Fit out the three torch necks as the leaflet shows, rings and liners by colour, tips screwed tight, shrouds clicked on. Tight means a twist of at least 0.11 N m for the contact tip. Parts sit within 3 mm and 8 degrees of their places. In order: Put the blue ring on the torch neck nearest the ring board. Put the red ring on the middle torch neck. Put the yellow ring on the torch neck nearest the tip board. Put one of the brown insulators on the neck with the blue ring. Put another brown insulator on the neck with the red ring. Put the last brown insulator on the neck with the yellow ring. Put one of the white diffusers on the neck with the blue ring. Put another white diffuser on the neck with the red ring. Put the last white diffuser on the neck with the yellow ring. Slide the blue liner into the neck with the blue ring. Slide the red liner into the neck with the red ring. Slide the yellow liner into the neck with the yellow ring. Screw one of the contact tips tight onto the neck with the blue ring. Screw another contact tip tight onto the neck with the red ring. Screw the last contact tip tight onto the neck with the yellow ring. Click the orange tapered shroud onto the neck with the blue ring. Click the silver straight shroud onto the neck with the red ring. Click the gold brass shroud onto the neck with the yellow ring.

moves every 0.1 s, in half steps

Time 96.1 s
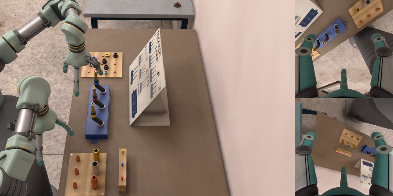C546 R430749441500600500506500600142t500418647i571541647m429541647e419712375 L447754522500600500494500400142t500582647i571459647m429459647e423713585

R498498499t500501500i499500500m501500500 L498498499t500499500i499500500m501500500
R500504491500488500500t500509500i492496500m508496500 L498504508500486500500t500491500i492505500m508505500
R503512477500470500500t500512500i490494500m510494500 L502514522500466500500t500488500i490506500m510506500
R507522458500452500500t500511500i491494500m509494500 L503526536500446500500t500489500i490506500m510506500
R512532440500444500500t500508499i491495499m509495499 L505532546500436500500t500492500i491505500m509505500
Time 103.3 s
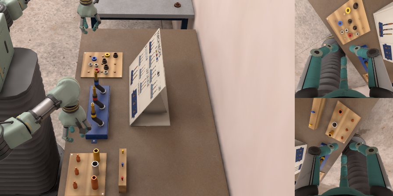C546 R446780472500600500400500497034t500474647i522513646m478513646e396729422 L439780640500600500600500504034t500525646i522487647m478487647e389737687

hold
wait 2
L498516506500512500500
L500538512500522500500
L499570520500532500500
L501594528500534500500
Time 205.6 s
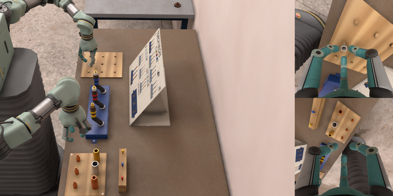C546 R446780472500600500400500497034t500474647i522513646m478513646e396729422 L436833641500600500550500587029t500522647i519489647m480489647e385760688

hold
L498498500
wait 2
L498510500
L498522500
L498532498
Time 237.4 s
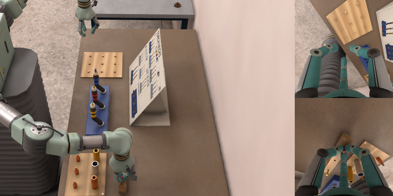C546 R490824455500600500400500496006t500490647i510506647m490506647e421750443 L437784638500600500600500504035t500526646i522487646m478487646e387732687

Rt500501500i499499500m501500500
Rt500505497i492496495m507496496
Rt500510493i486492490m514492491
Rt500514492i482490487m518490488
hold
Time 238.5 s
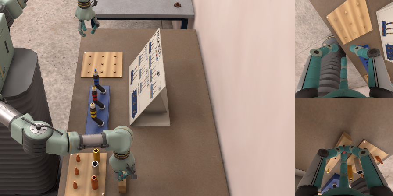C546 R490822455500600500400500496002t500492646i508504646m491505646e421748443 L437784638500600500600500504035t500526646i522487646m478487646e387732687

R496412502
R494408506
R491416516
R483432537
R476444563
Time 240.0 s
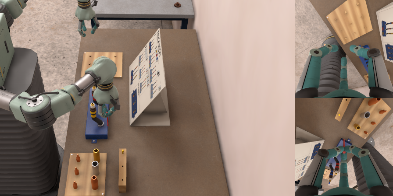C546 R472782505500600499400500496002t500492646i508504646m491505646e425725451 L437784639500600500600500504035t500526646i522487646m478487646e387732687

R454452616
R453462620e533488571
R453474622
R453484622
R451492624i484492490m517490488
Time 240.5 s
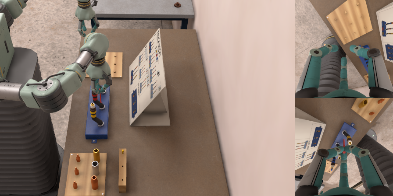C546 R463776531500600499400500496002t500492646i508504646m491505646e431722466 L437784639500600500600500504035t500526646i522487646m478487646e387732687

R451496622
R454498616
R458500604
R467502581
R476506557
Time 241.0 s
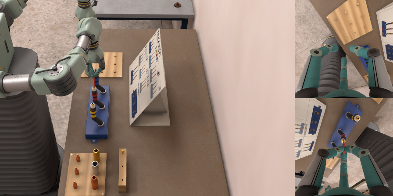C546 R454776554500600499400500496002t500492646i508505646m491505646e436722485 L437784639500600500600500504035t500526646i522487646m478487646e387732687

R487504532
hold
R496498502
hold
hold
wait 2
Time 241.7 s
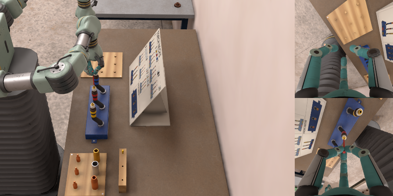C546 R453777557500600500400500496002t500492646i508505646m491505646e437722488 L437784639500600500600500504035t500526646i522487646m478487646e387732687

R498498496
R498498494
hold
hold
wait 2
R498500498502500500500
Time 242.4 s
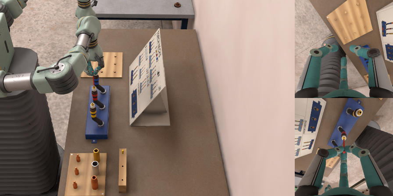C546 R453777556500600500400500496002t500492646i508505646m491505646e437722488 L437784639500600500600500504035t500526646i522487646m478487646e387732687

R500504498504500504500
R500508496504500506500
R500510496
R498508496502500502500
R498508498
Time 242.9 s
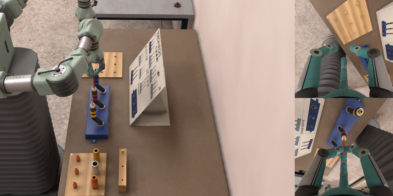C546 R454779556497600502400497496002t500492646i508505646m491505646e437724487 L437784639500600500600500504035t500526646i522487646m478487646e387732687

R498506498
R498508498
R498508498
R496506498
hold
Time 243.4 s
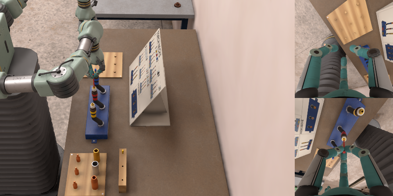C546 R454781556497600502400497496002t500492646i508505646m491505646e438726487 L437784639500600500600500504035t500526646i522487646m478487646e387732687

hold
R498498498
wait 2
R498506498
R498518498
R498534498
R498546498
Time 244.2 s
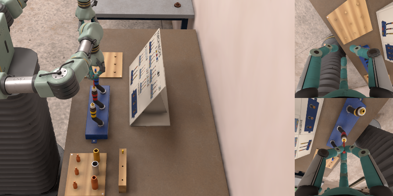C546 R454784556497600502400497496002t500492646i508505646m491505646e438728487 L437784639500600500600500504035t500526646i522487646m478487646e387732687

R496554498
R498556498
R496550496
R498542498
R498528498
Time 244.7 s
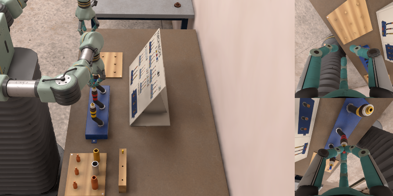C546 R454795556497600502400497496002t500492646i508505646m491505646e439735486 L437784639500600500600500504035t500526646i522487646m478487646e387732687

hold
hold
hold
Rt499509495i489494493m512492492
R498498498t500503499i497498498m504498498
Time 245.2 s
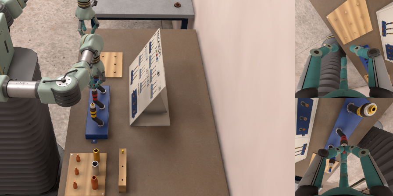C546 R454797556497600502400497496002t500492646i508505646m491505646e439737486 L437784639500600500600500504035t500526646i522487646m478487646e387732687

R498496498t500499500i501500500m499500500
R498494496t500498500i502501500m498501500
R498480496t500496500i502501500m497501500
R500466494t500495500i504502500m497502500
R505460482t500493500i505503500m495503500
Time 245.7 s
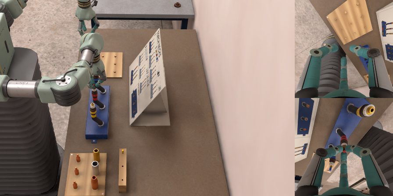C546 R454794556497600502400497496010t500488646i511507646m487507646e439735486 L437784639500600500600500504035t500526646i522487646m478487646e387732687

R513464466m497502500
R528476439500500498500
R541486414
R550494392i501500500
R557498382
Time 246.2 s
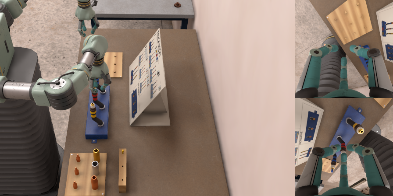C546 R461790543498600502400498496019t500482646i515509646m484509646e436731476 L437784639500600500600500504035t500526646i522487646m478487646e387732687

R559504378498500498500
R559510378
R557524380
R554540384
R552558388498500498500
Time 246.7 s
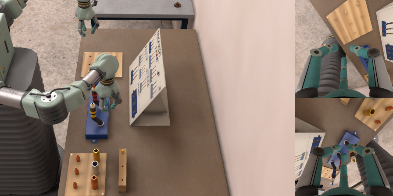C546 R473794518498600501400498496019t500482646i516509646m484509646e431732461 L437784639500600500600500504035t500526646i522487646m478487646e387732688

R550570394
R548576396
R548574400
R546572404498500498500
R539566413
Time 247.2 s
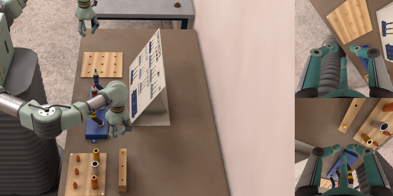C546 R484809496499600501400499496019t500482646i516509646m484509646e428741454 L437784639500600500600500504035t500526646i522487646m478487646e387732688

R528558435
R518546457
R507530478
hold
hold
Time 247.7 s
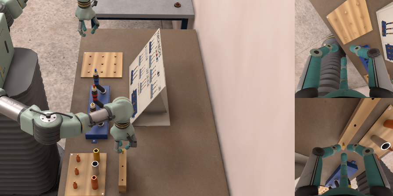C546 R488818487499600500400499496019t500482646i516509646m484509646e428746453 L437784639500600500600500504035t500526646i522487646m478487646e386732688

R498498498500500498500
R498498500
hold
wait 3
R498496502
hold
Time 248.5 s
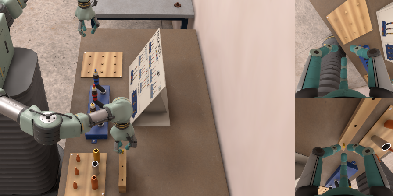C546 R489819487500600500400500496019t500482646i516509646m484509646e428747453 L437784639500600500600500504035t500526646i522487646m478487646e387732688

hold
hold
R498510498
R498520496
R498530496
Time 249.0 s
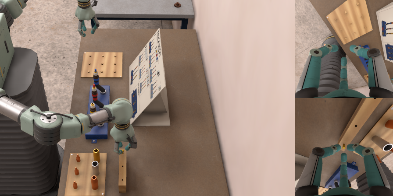C546 R489820488500600500400500496019t500482646i516509646m484509646e428748453 L437784639500600500600500504035t500526646i522487646m478487646e387732688

R498530498
hold
R496510500
hold
hold
hold
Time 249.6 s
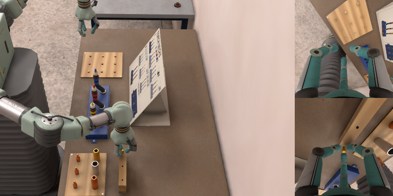C546 R489824487500600500400500496019t500482646i516509646m484509646e428750453 L437784639500600500600500504035t500526646i522487646m478487646e387732688

Rt500503500i497498500m503498500
Rt500504500i496498500m504498500
Ri496498500
Rt500504500i496498500m504498500
Rt500504500i496498500m504498500
Rt500504500i496498500m504498500
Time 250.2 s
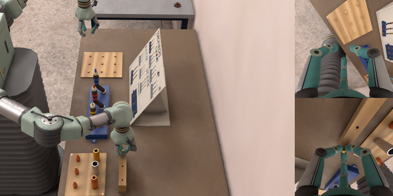C546 R489824487500600500400500496008t500488646i510506647m489506647e428750453 L437784639500600500600500504035t500526646i522487646m478487646e387732688

Rt500504500i496497500m504498500
Rt500501499i497498498m503498498
Rt500506496i490494493m510494493
Rt500511493i484491489m516491489
Rt500513493i483491489m517491489
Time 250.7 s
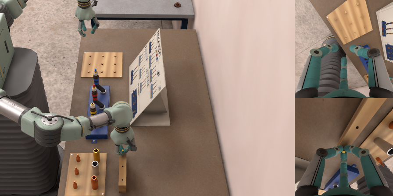C546 R489824487500600500400500496003t500490645i508504646m492504646e428750453 L437784639500600500600500504035t500526646i522487646m478487646e387732688

hold
Rm516491490
hold
hold
R498478500
R498456500
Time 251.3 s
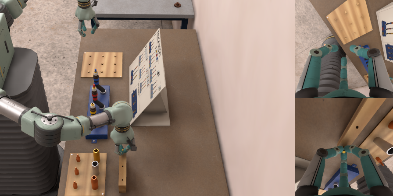C546 R489823487500600500400500496003t500491645i508504646m492505646e428750453 L437784639500600500600500504035t500526646i522487646m478487646e387732688

R498424500
R496404500
R490400508
R481408519
R464418541
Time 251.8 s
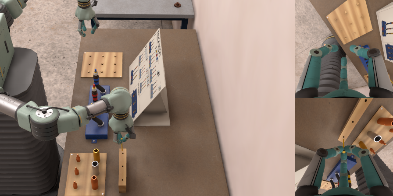C546 R487805489500600500400500496003t500491645i508504646m492505646e427740452 L437784639500600500600500504035t500526646i522487646m478487646e387732688

R450420560
R437418574e500460508
R431414581e502462512
R427412585
R427412587
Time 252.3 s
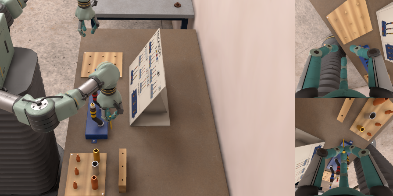C546 R476789504501600500400501496003t500491645i508504646m492505646e426730452 L437784639500600500600500504035t500526646i522487646m478487646e387732688

R425420589
R422430591
R420448591
R425466587
R437486572
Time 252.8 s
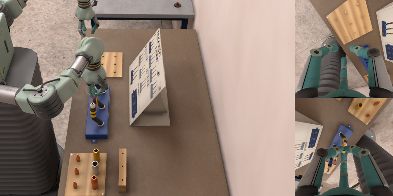C546 R459776525501600500400501496003t500491645i508504646m492505646e429723460 L437784639500600500600500504035t500526646i522487646m478487646e387732687

R454498552
R473504527
hold
hold
hold
hold
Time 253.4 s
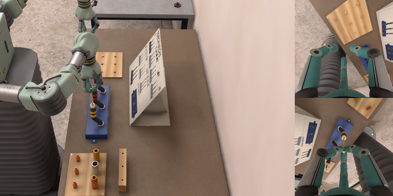C546 R454777530500600500400500496003t500491645i508504646m492505646e431723464 L437784639500600500600500504035t500526646i522487646m478487646e387732687

R498498500
R498500498500500502500
R498506498502500504500
R498510496504500506500
R498510496
R498508496
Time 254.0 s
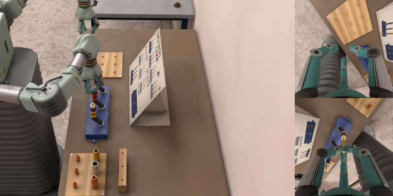C546 R454778530497600501400497496003t500491645i508504646m492505646e431725463 L437784639500600500600500504035t500526646i522487646m478487646e387732688

R498508498
R498506498
R498508498
R498508498
R498508498
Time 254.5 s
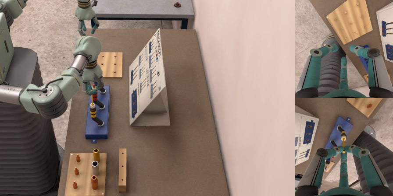C546 R454780530497600502400497496003t500491645i508504646m492505646e431726463 L437784639500600500600500504035t500526646i522487646m478487646e387732688

hold
hold
hold
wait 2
R496498496
hold
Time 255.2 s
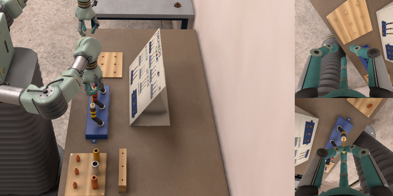C546 R455781530497600501400497496003t500491645i508504646m492505646e431726463 L437784639500600500600500504035t500526646i522487646m478487646e387732688

hold
hold
R498510496
R498524496
R498540498
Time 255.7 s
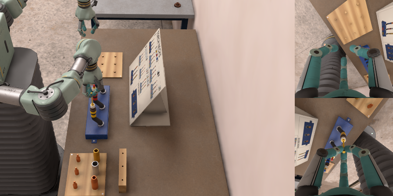C546 R454784529497600501400497496003t500491645i508504646m492505646e431728463 L437784639500600500600500504035t500526646i522487646m478487646e387732688

R498550498
R498556498
R498556498
R498548498
R498538498500500500500
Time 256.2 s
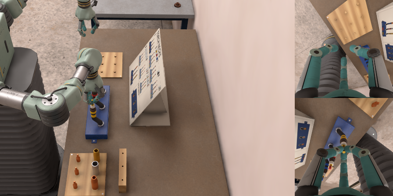C546 R454795530497600501400497496003t500491645i508505646m491505646e432735462 L437784639500600500600500504035t500526646i522487646m478487646e387732688

R498522496
R498510496
hold
hold
R498500496t500506497i492495495m509495495
R498498496t500501500i499500500m501500500
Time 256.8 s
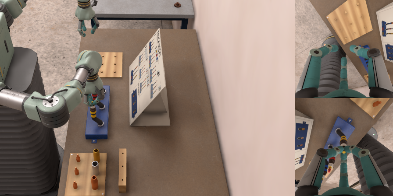C546 R454797530497600502400497496003t500491645i508505646m491505646e432737462 L437784639500600500600500504035t500526646i522487646m478487646e387732687

Rt500498500i501501500m499501500
R498494496t500497500i502501500m498501500
R498482496t500496499i503502499m497501499
R498468496500498500500t500492500i508504500m493504499
R493460486500490500500t500492501i509505501m491505500
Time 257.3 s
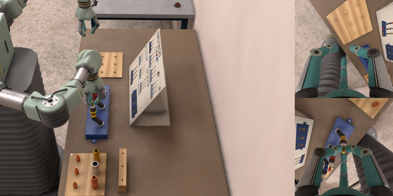C546 R454795529497600501400497496013t500485645i511507645m487507646e432735462 L437784639500600500600500504035t500526646i522487646m478487646e387732687

R487462471500480500500t500493501m494504500
R482476453500470500500m497502501
R480490439500462498500i502501500
R479506433500458498500
R479516433500456498500
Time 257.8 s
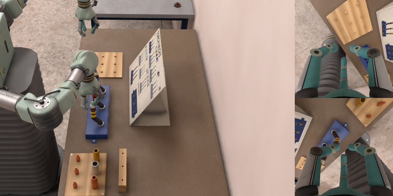C546 R452791520497600501403498475027t500479646i519511647m481511647e427731454 L437784639500600500600500504035t500526646i522487646m478487646e387732687

R478524435500456500500
R478532439500454500500
R480540445500454500500
R480546449500456498500
R482548451500456498500
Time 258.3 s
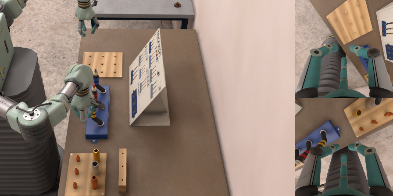C546 R448798508498600500417498445028t500478646i519511646m481511647e421734443 L437784639500600500600500504035t500526646i522487646m478487646e387732688

R484550451500456498500
R484552451500456500500
R484552453502456500500
R484552453500456498500
R484550453500454498500
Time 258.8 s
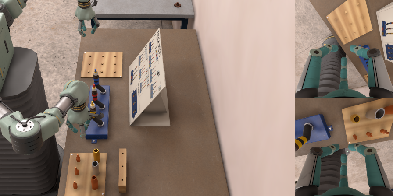C546 R445809498498600500439499421028t500478646i519511646m481511647e415739436 L437784639500600500600500504035t500526646i522487646m478487646e387732687

R482550453500454498500
R484550453500456498500
R482552453500456500500
R484552455500456500500
R487548463500462498500
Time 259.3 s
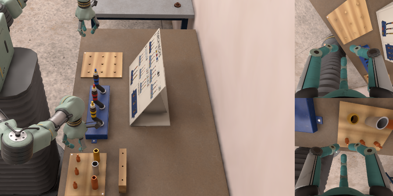C546 R442821488499600499468499405028t500478646i519511646m481511647e408743429 L437784639500600500600500504035t500526646i522487646m478487646e387732687

R491544476500470498500
R495530486500482498500
R496514494
hold
hold
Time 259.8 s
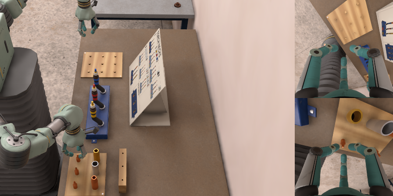C546 R441827485500600500481500402028t500478646i519511646m481511647e406746428 L437784638500600500600500504035t500526646i522487646m478487646e387732687

hold
hold
hold
R498498502
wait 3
R502510502
R504524504
